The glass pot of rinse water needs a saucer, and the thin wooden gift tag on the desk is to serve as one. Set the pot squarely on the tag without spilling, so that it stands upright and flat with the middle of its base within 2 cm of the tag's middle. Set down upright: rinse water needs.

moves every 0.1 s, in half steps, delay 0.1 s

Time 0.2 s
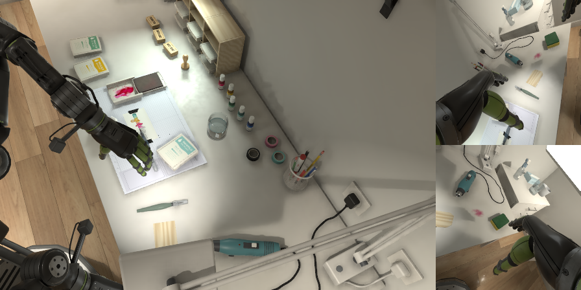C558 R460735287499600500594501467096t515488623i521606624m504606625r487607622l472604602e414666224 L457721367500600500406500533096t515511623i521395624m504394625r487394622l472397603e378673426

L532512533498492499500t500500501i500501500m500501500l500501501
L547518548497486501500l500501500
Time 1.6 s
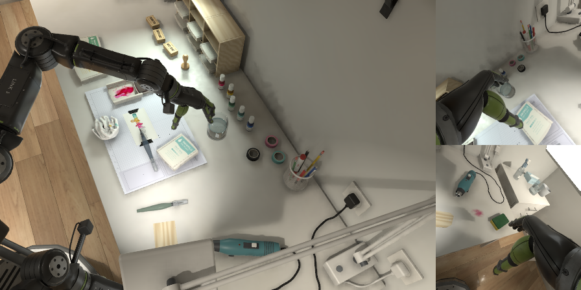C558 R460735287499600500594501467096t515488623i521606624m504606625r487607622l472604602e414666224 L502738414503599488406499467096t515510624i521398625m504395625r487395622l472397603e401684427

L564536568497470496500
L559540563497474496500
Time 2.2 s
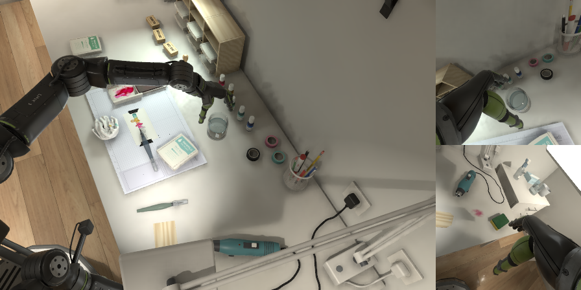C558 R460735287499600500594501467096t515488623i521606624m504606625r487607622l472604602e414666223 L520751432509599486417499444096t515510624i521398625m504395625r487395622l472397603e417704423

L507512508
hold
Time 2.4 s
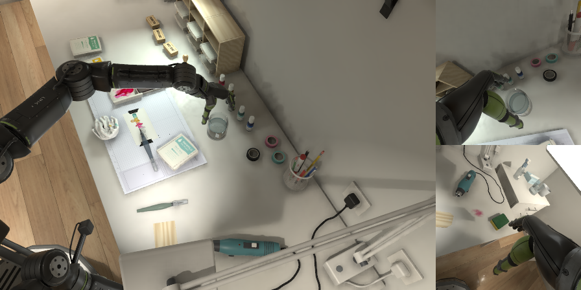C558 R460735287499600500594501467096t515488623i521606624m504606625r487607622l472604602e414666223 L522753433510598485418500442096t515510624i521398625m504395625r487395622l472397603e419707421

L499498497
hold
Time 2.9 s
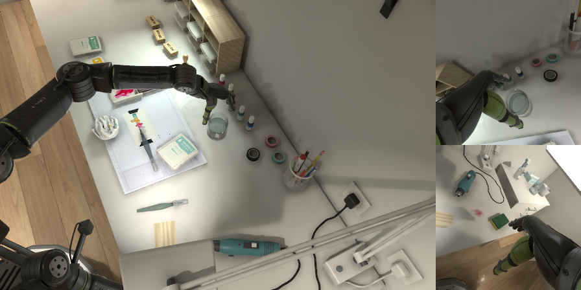C558 R460735287499600500594501467096t515488623i521606624m504606625r487607622l472604602e414666223 L522754433510598486418500442096t515510624i521398625m504395625r487395622l472397603e420707421

L496492498
hold
hold
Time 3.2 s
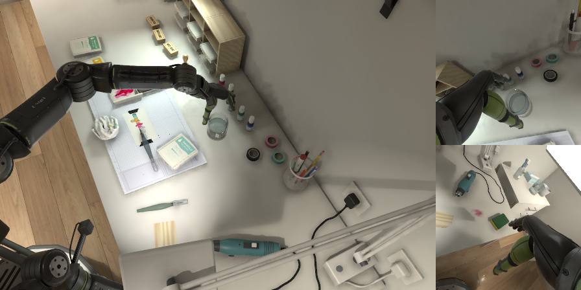C558 R460735287499600500594501467096t515488623i521606624m504606625r487607622l472604602e414666223 L522754433510598486418500442096t515510624i521398625m504395625r487395622l472397603e420707421

L496496498
hold
L496498498m500501500
L496510498
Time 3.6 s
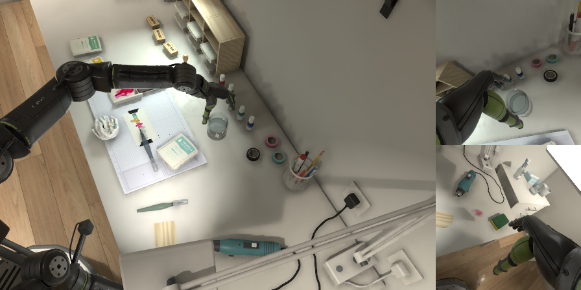C558 R460735287499600500594501467096t515488623i521606624m504606625r487607622l472604602e414666223 L522753433510598486418500442096t515510624i521398625m504395625r487395622l472397603e420707421

L497524496t500497501i500501500m500503500r500503500l500502501
L498538495t500493502m500501500
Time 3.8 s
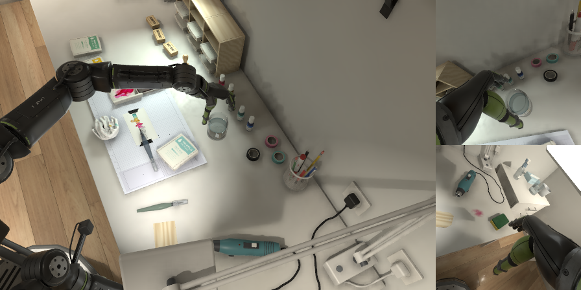C558 R460735287499600500594501467096t515488623i521606624m504606625r487607622l472604602e414666223 L522754433510598486418500442096t515510624i521398625m504396625r487395622l472397603e420707421

L498544495t500495501m500503500r500503500
L497542496i500499499m500504500r500503500
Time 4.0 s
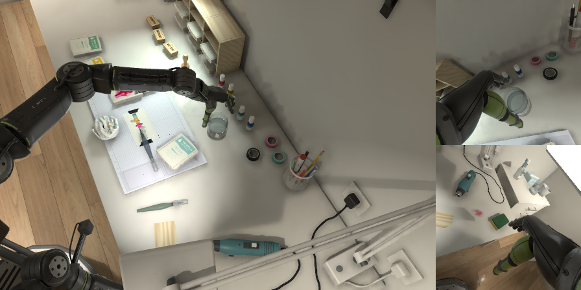C558 R460735287499600500594501467096t515488623i521606624m504606625r487607622l472604602e414666223 L522758433510598486418500442093t515508624i521401626m504398625r488397622l472398604e420708421

L497534496500498500500t500498499i500498499m500505500r500505500
L499526497m500504500
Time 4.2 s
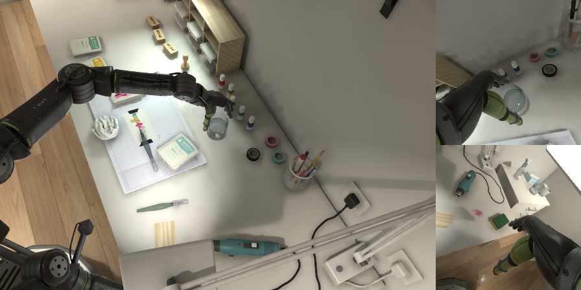C558 R460735287499600500594501467096t515488623i521606624m504606625r487607622l472604602e414666223 L522764432510598486418500442088t515504625i521403627m504399625r488399622l472399604e420710421

L499518497
L496510498
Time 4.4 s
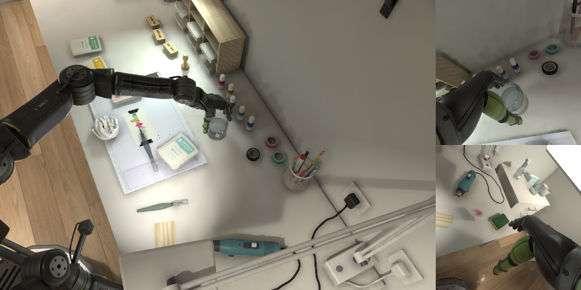C558 R460735287499600500594501467096t515488623i521606624m504606625r487607622l472604602e414666223 L522766432510598486419500442086t515504625i521404627m504402625r488401622l472399604e420711420

L496502498t500495501i500494499m500501500r500502500l501505503
Lt500490501i500497499m500502500
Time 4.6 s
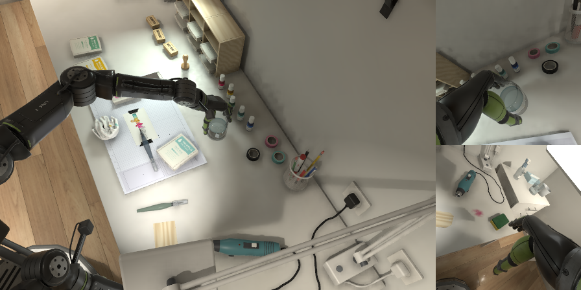C558 R460735287499600500594501467096t515488623i521606624m504606625r487607622l472604602e414666223 L522768432510598486419500442084t515503624i521404627m504403625r488403622l472399604e421711420

Lt500488501i500499500m500503500r500502500
Lt500490501i500503501m500504500r500502500l500503501
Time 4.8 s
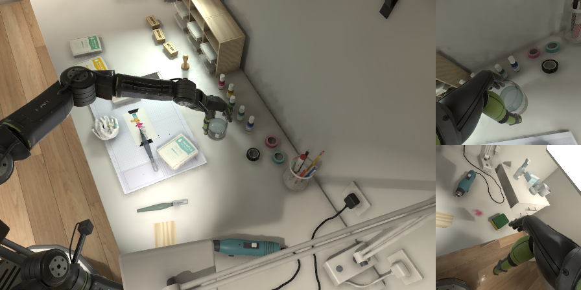C558 R460735287499600500594501467096t515488623i521606624m504606625r487607622l472604602e414666223 L522769432510598486419500442082t515499625i521401626m504404625r488404621l472402606e421711420

Lt500491500i500505501m500505500r500503500l500503501
Lt500491500i500505501m500504500r500503500
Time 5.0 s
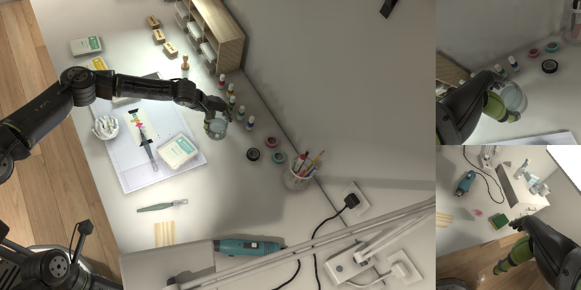C558 R460735287499600500594501467096t515488623i521606624m504606625r487607622l472604602e414666223 L522769432510598486419500442074t515493625i521402627m504406625r488405621l473404607e421711420

Lt500490499i500505500m500503500l500501501
Lt500489499i500505500m500503500r500503500l500502501
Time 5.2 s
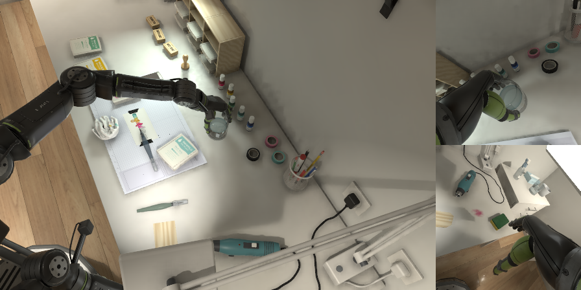C558 R460735287499600500594501467096t515488623i521606624m504606625r487607622l472604602e414666223 L522768432510598486419500442069t515491625i521405627m504409625r488407621l472406607e421711420

Lt501487499i500506500m500504500r500503500l500503501
Lt501486499i500507500m500507500r500504500l500504501
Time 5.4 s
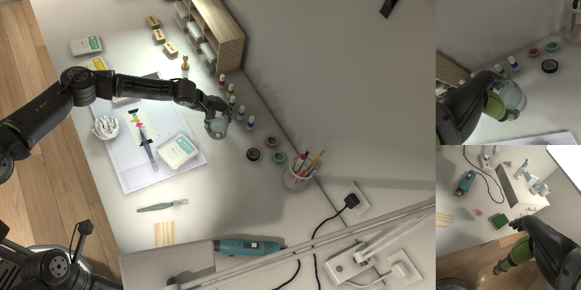C558 R460735287499600500594501467096t515488623i521606624m504606625r487607622l472604602e414666223 L522769432510598486419499442066t515489625i521407627m504409625r488408621l472406608e421711420

Lt501484498i500507500m500508500r500504500l500503501
Lt501483498i500507500l500502501
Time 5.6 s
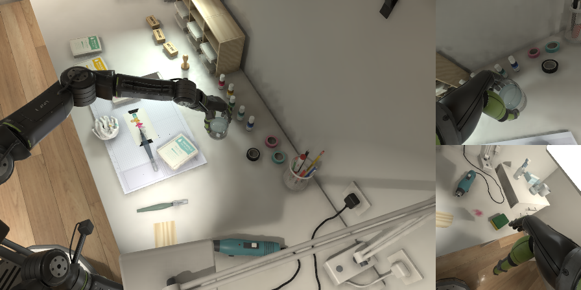C558 R460735287499600500594501467096t515488623i521606624m504606625r487607622l472604602e414666223 L522769432510598486419500442064t515488625i521408627m504410625r488410621l473409608e421711420

Lt501481497i500508500m500509499r500502500l500502501
Lt501480497i500510500m500511499r500502500l500502500
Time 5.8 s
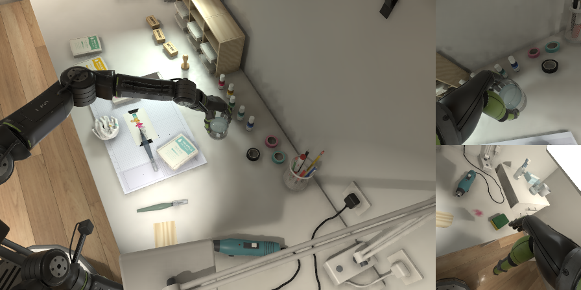C558 R460735287499600500594501467096t515488623i521606624m504606625r487607622l472604602e414666223 L522769432510598486419500442064t516488625i521408626m504410625r488413621l472410609e421711420

Lt501479496i500511500l500502500
Lt501477496i500512500m500512499r500502500
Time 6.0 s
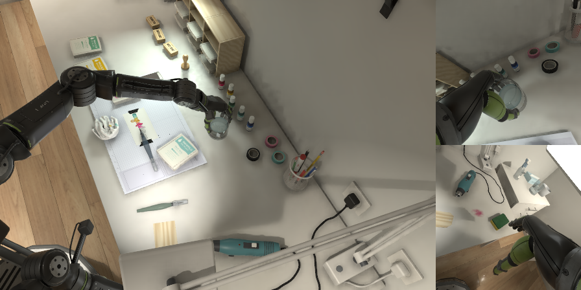C558 R460735287499600500594501467096t515488623i521606624m504606625r487607622l472604602e414666223 L522769432510598486419500442063t516487625i521409626m504410625r488414621l472412610e421711420

L498488499t501476496l500501500
L498478499t501475495i500513500
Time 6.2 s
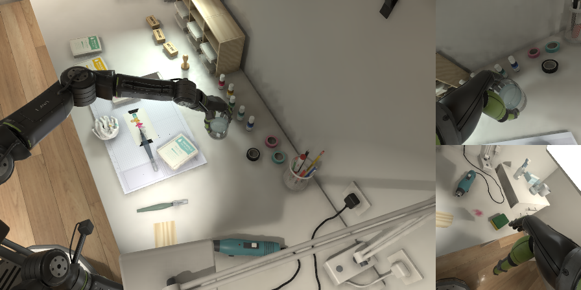C558 R460735287499600500594501467096t515488623i521606624m504606625r487607622l472604602e414666223 L522769432510598486419500442063t516487625i521409626m504410625r488415621l472413609e421711420

L499466497t501474495m501513499
L498460495t501472494i499514500
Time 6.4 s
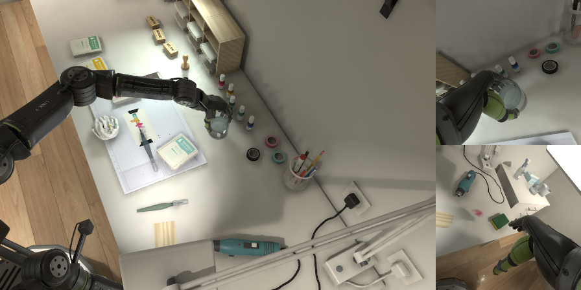C558 R460735287499600500594501467096t515488623i521606624m504606625r487607622l472604602e414666223 L522767432510598486419500442063t516487625i521409626m504410625r488415621l472414609e421711420

L494450490
L491446486t501471494i499515500m500514498
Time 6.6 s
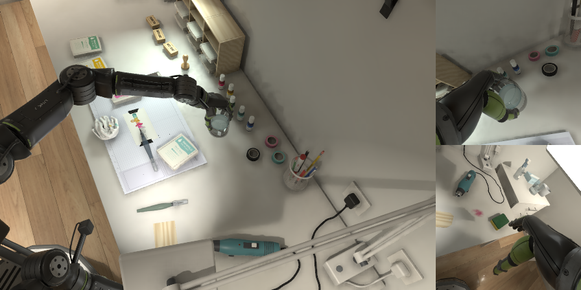C558 R460735287499600500594501467096t515488623i521606624m504606625r487607622l472604602e414666223 L522764432510598486419500442062t516487625i521409626m504410625r488415621l473414609e420710421

L491446482t501470493i500516500
L491454479t501469493i500517500m500515498
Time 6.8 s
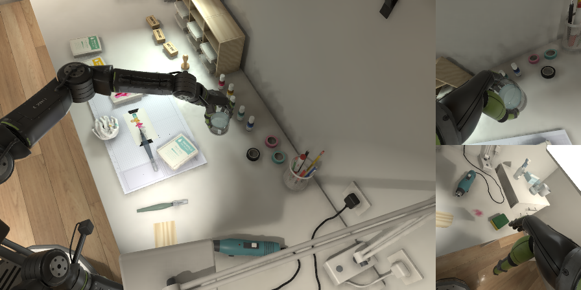C558 R460735287499600500594501467096t515488623i521606624m504606625r487607622l472604602e414666223 L521758431510598486419500442062t516487625i521409626m504410625r488415621l473414609e419708421

L490464481t501467492m501515498
L491474484
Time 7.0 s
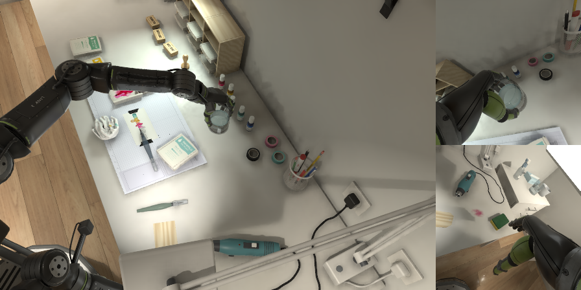C558 R460735287499600500594501467096t515488623i521606624m504606625r487607622l472604602e414666223 L521754428510598486419500442062t516487625i521409626m504410625r488415621l472414609e419706422

L495484488t502465491i499518500m501516498
Lt502464491i499519500
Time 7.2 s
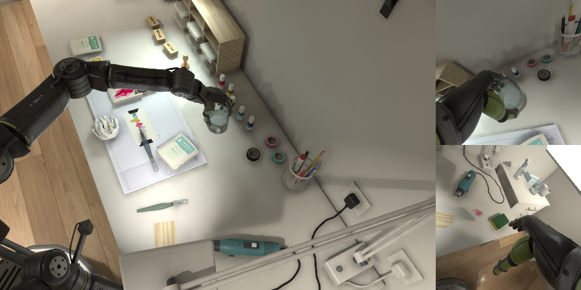C558 R460735287499600500594501467096t515488623i521606624m504606625r487607622l472604602e414666223 L520751427510598486419500441062t515487625i521409626m504410625r488415621l472414609e418705422

L496494498t502463490i499520499
hold
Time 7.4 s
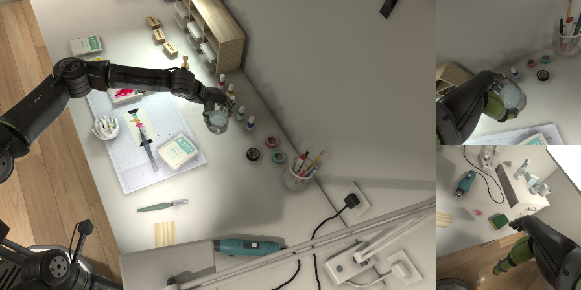C558 R460735287499600500594501467096t515488623i521606624m504606625r487607622l472604602e414666223 L520751426510598486419500442062t515487625i521409626m504410625r488415621l472414609e418705422

L496494498500502500500t502465491i499519500
L493494487500504500500t502466492i499518500
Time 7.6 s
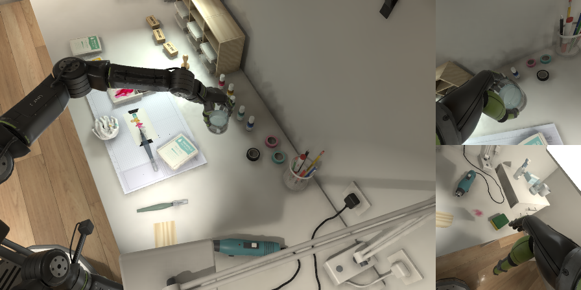C558 R460735287499600500594501467096t515488623i521606624m504606625r487607622l472604602e414666223 L520751426510598486419500442062t515487625i521409626m504410625r488415621l472414609e418705422

L487494473501506498500t502468492i499517500m501515498
L480494456501510498500t502469493i499516500
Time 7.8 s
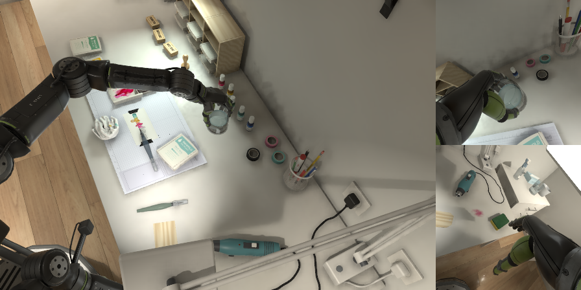C558 R460735287499600500594501467096t515488623i521606624m504606625r487607622l472604602e414666223 L520751426510598485418499443062t515487625i521409626m504410625r488415621l472414609e417705423

L476492442500516500500t502470493
L469492430500524500500m500514498
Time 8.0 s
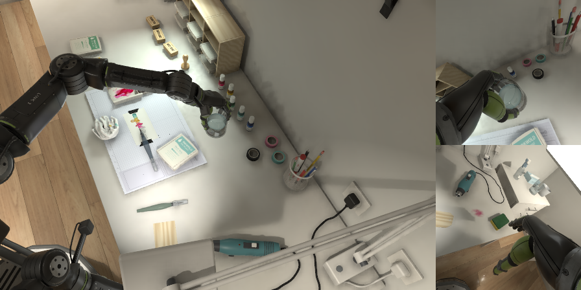C558 R460735287499600500594501467096t515488623i521606624m504606625r487607622l472604602e414666223 L518751421510598485416500445062t515487625i521409626m504410625r488415621l472414609e415702424

L466492419500530500500t501471494
L463494415500532500500
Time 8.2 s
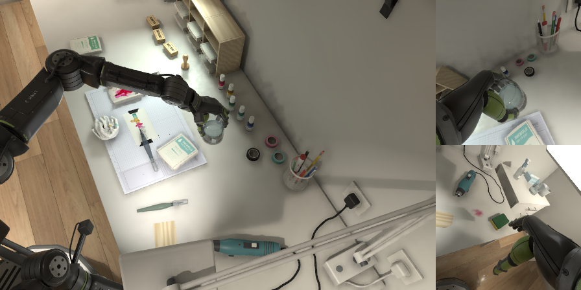C558 R460735287499600500594501467096t515488623i521606624m504606625r487607622l472604602e414666223 L515751414508598485412500453062t516487625i521409626m504410625r488415621l472414609e413699425

L465494416500534500500
L468494420500536500500
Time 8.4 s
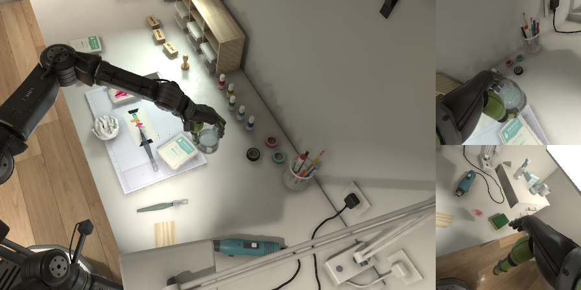C558 R460735287499600500594501467096t515488623i521606624m504606625r487607622l472604602e414666223 L511751405506599484407500463062t516487625i521409626m504410625r488415621l472414609e411696425

L470494423500536500500
L470494428500536500500t501469493m501514498
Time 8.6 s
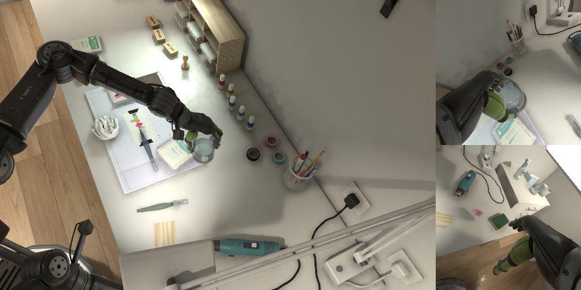C558 R460735287499600500594501467096t515488623i521606624m504606625r487607622l472604602e414666223 L507750397504599484403500476062t516487625i521409626m504410625r488415621l472414609e410694426

L469494430500536500500
L470494428498536499500
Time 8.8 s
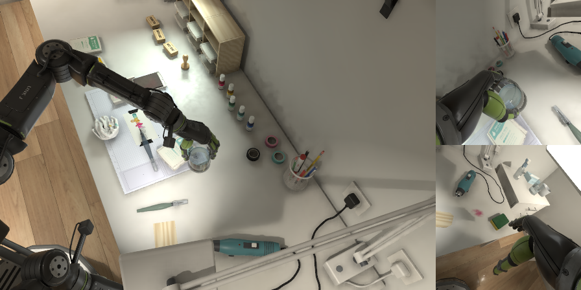C558 R460735287499600500594501467096t515488623i521606624m504606625r487607622l472604602e414666223 L504750389502599483401500489062t516487625i521409626m504410625r488415621l472414609e409693426

L468494427498536499500t501468493i499517500m501515498
L468496427500536500500
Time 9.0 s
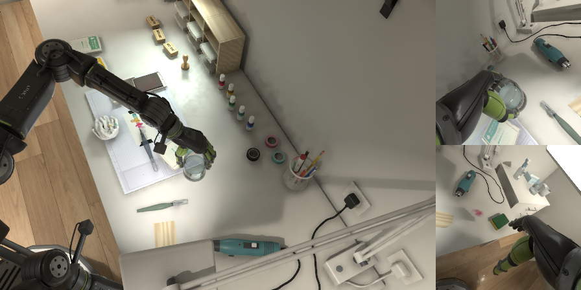C558 R460735287499600500594501467096t515488623i521606624m504606625r487607622l472604602e414666224 L501750381500599483400500502062t515487625i521409626m504410625r488415621l472414609e409693426

L469496425500536500500
L469498422500536500500
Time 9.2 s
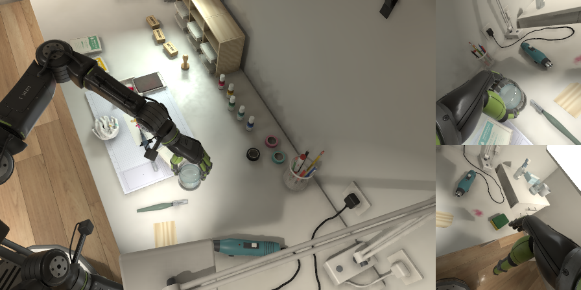C558 R460735287499600500594501467096t515488623i521606624m504606625r487607622l472604602e414666224 L497750374497599483401500516062t515487625i521409626m504410625r488415621l472414609e410694426

L466500419500536500500
L465504416497534501500
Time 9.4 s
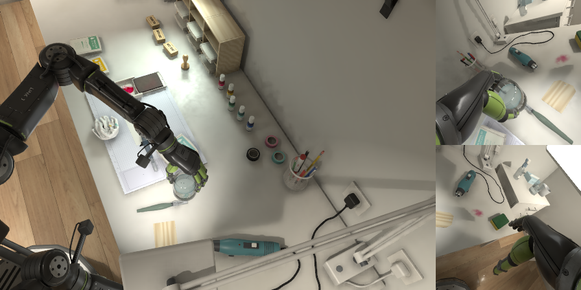C558 R460735287499600500594501467096t515488623i521606624m504606625r487607622l472604602e414666224 L494751366495599484404500529062t515487625i521409626m504410625r488415621l472414609e412697425

L464506413497532501500
L466512419500528500500
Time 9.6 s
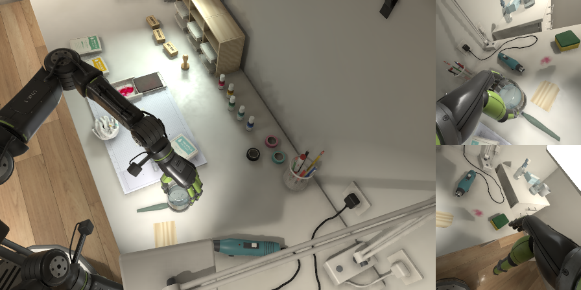C558 R460735287499600500594501467096t515488623i521606624m504606625r487607622l472604602e414666224 L490752357493598484409500541062t515487625i521409626m504410625r488415621l472414609e414700424

L468520427500522500500e528536485
L476528442498514499500
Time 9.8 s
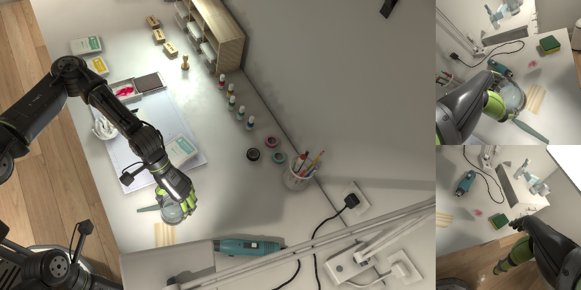C558 R460735287499600500594501467096t515488623i521606624m504606625r487607622l472604602e414666224 L486753348491599485414500551062t515487625i521409626m504410625r488415621l472414609e417706423

L481534458498506499500
L486536475
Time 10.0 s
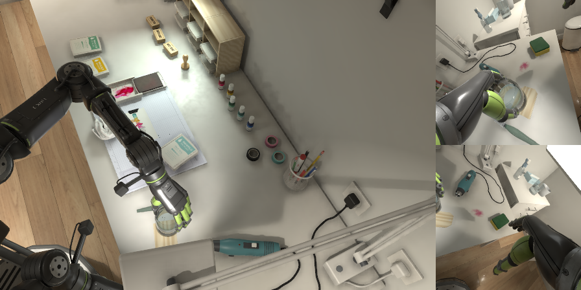C558 R460735287499600500594501467096t515488623i521606624m504606625r487607622l472604602e414666224 L484756342490598486417500556062t515487625i521409626m504410625r488415621l472414609e420709421

L491532486500500500500
L495526493
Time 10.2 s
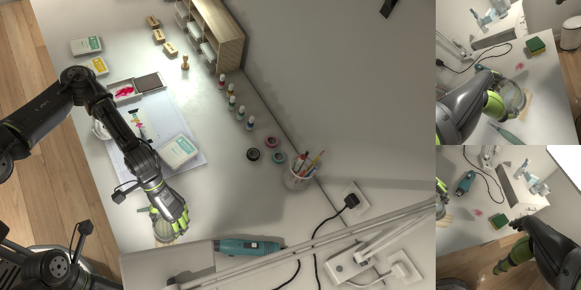C558 R460735287499600500594501467096t515488623i521606624m504606625r487607622l472604602e414666224 L482761339490598485418500557062t515487625i521409626m504410625r488415621l472414609e421711420

L497518496
hold
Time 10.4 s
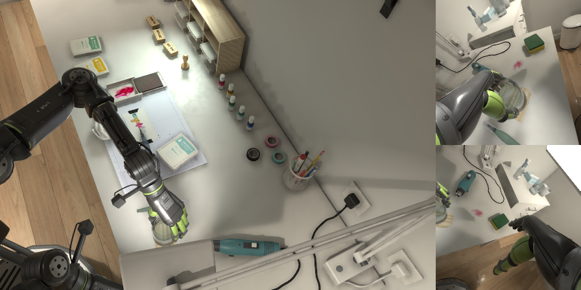C558 R460735287499600500594501467096t515488623i521606624m504606625r487607622l472604602e414666224 L482764338490598486418500557062t515487625i521409626m504410625r488415621l472414609e421712420

L498498499
hold
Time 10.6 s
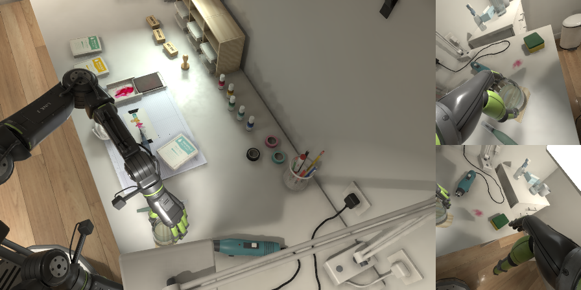C558 R460735287499600500594501467096t515488623i521606624m504606625r487607622l472604602e414666224 L482766338490598486418500557062t515487625i521409626m504410625r488415621l472414609e421713420

L498496499
hold
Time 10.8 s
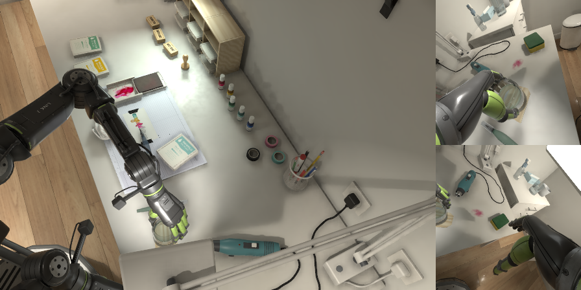C558 R460735287499600500594501467096t515488623i521606624m504606625r487607622l472604602e414666224 L482766338490598486418500557062t515487625i521409626m504410625r488415621l472414609e421713420

hold
hold
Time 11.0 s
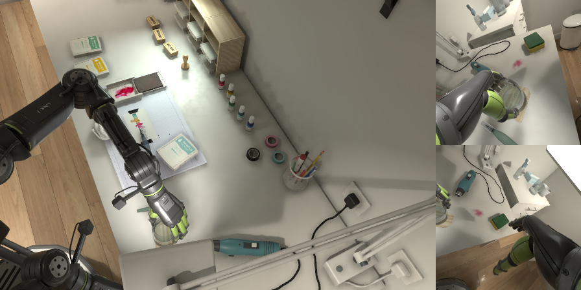C558 R460735287499600500594501467096t515488623i521606624m504606625r487607622l472604602e414666224 L482766338490598485418500557062t515487625i521409626m504410625r488415621l472414609e421713420

L498496499
hold
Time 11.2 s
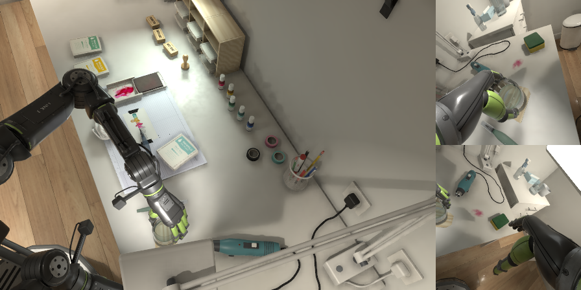C558 R460735287499600500594501467096t515488623i521606624m504606625r487607622l472604602e414666224 L482766338490598485418500557062t515487625i521409626m504410625r488415621l472414609e421713420

hold
hold
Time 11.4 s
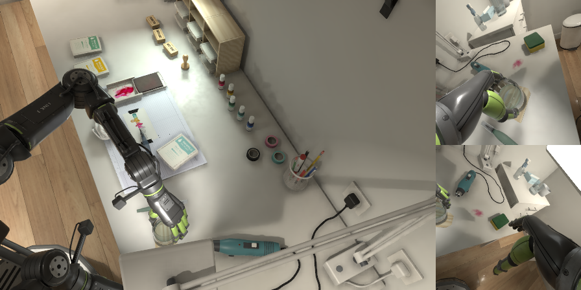C558 R460735287499600500594501467096t515488623i521606624m504606625r487607622l472604602e414666224 L482766338490598485418500557062t515487625i521409626m504410625r488415621l472414609e421713420

L496500498
L496502498
